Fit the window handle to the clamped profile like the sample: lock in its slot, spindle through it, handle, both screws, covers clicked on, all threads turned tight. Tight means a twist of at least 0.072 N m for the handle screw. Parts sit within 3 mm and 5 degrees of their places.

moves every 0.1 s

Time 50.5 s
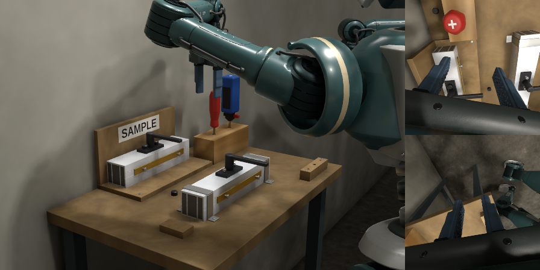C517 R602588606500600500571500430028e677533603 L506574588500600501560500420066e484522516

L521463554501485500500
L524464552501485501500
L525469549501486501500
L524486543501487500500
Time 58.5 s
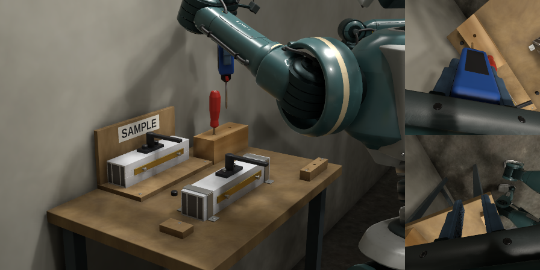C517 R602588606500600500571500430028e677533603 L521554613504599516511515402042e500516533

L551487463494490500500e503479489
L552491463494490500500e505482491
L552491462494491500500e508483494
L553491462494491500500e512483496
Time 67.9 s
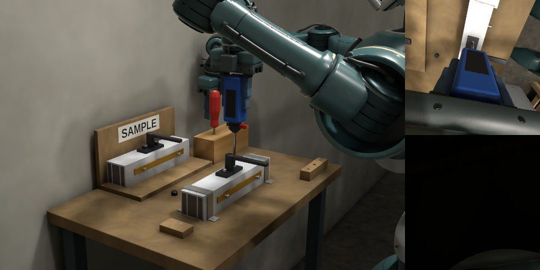C517 R508601632493600505557500582028e585543616 L521571541500600501584501445042e502509467

hold
L500506500
hold
hold
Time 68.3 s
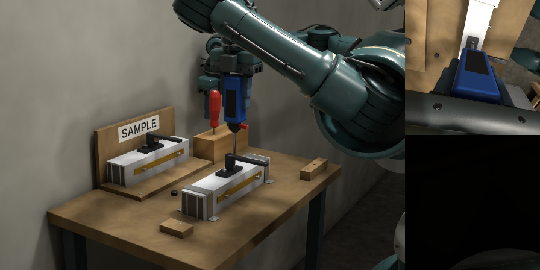C517 R508601632493600505557500582028e585543616 L521571541500600501583501445042e502509467

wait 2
L500499500
L500489500
L499471499
L499452498
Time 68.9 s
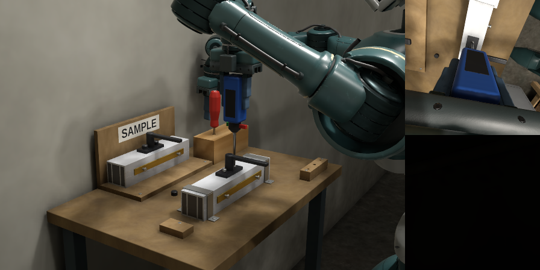C517 R508602633494600504557500582028e586544616 L521570541501600501583500444042e502509467

L498439496
L497464493e507485493
L490486489
L488501484
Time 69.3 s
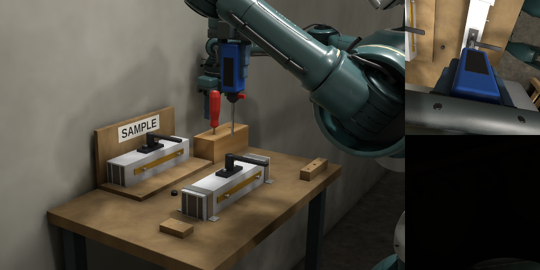C517 R508602632494600505557500582028e585543616 L519552538500600501582500443042e505503463

L490513482
L491521486
L495529492
L497532496
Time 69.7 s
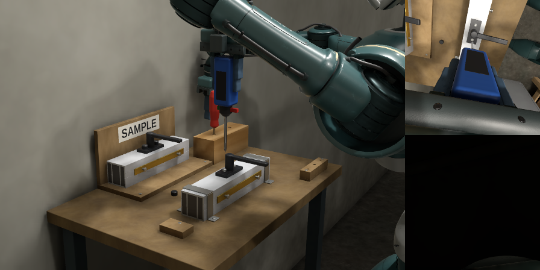C517 R508602632494600505557500582028e585543616 L515560532500600501582501443042e501507457

L500525499
L500515499
L500508500
L500507500
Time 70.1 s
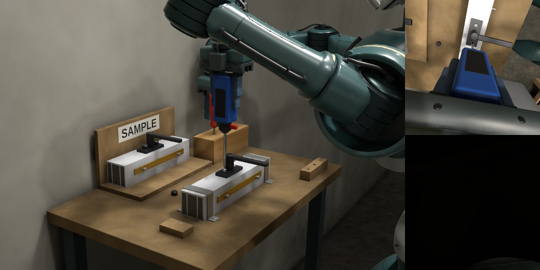C517 R508601632494600505557500582028e585543616 L515569532500600501582500443042e499510457

L500507500
L501506500
L500507500
hold
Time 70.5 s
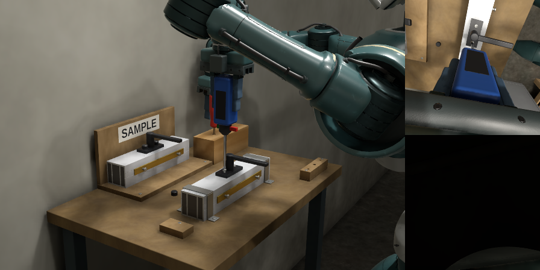C517 R508601632493600505557500582028e585543616 L515569532500600501583501444042e499511457

hold
hold
hold
hold
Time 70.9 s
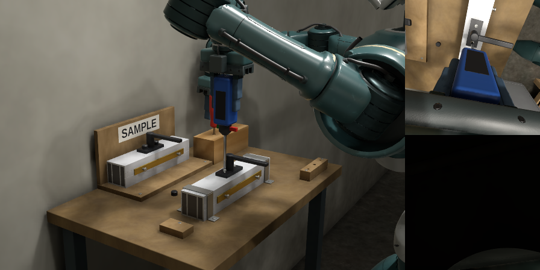C517 R508601632493600505557500582028e585543616 L515569532500600501583501444042e499511457

hold
hold
hold
hold
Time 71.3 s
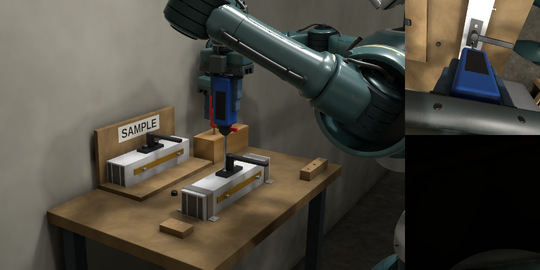C517 R508601632493600505557500582028e585543616 L515570532500600501583501444042e499511457

hold
hold
hold
hold
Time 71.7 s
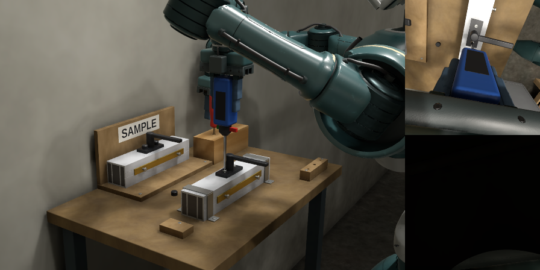C517 R508601632493600505557500582028e585543616 L515570532500600501583501444042e499511457

hold
L500506500
hold
hold
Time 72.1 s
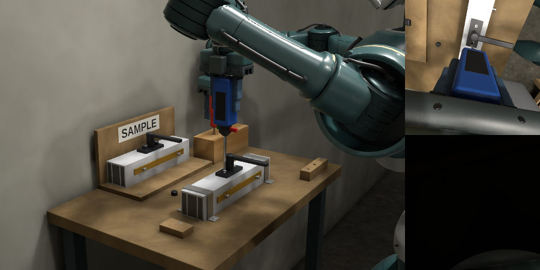C517 R508601632493600505557500582028e585543616 L515570532500600501583501444042e499511458

hold
hold
L500506500
hold
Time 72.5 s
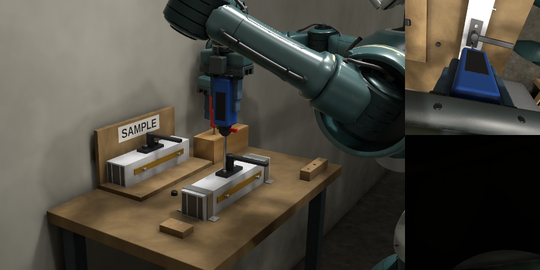C517 R508601632493600505557500582028e585543616 L515570532500600501583501444042e499511458

hold
hold
L500506500
hold
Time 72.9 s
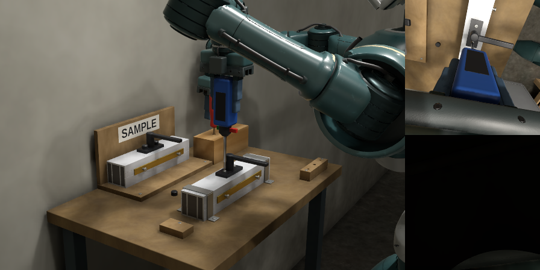C517 R508601632493600505557500582028e585543616 L515570532500600501583501444042e499511458

hold
hold
L500506500
hold
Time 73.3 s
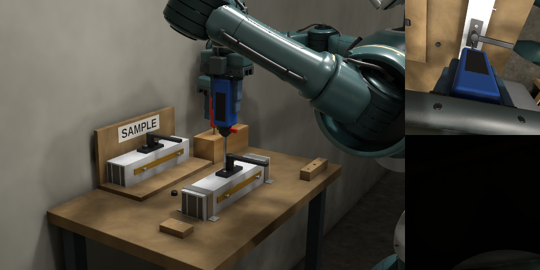C517 R508601632493600505557500582028e585543616 L515570532500600501583501444042e499511458

hold
hold
L500506500
hold
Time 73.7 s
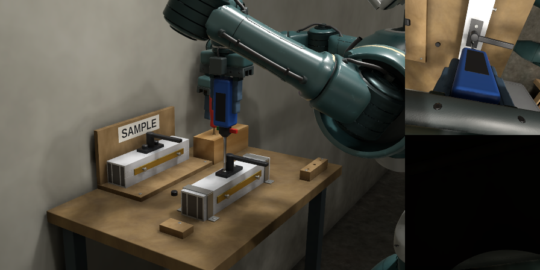C517 R508601632493600505557500582028e585543616 L515570532500600501583501444042e499511458

hold
hold
hold
L500505500
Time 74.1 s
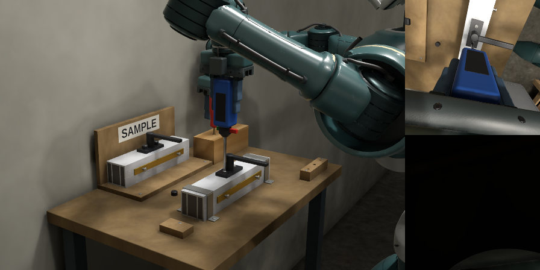C517 R508601632493600505557500582028e585543616 L515570532500600501583501445042e499511458

hold
hold
R500502500 L500504500
R500507500 L500498500
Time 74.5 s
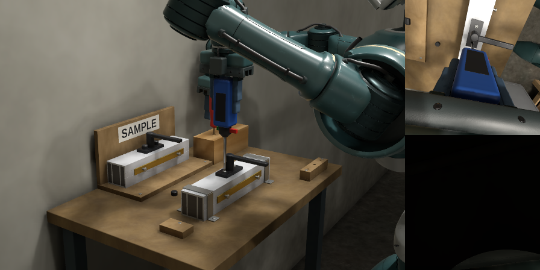C517 R508602632493600505557500582028e585543616 L515570532500600501583501445042e499511458

R501515499 L500490499
R501527499 L496478494500500500500
R501536499 L492465485500498500500
R501536498 L483459469499495501500
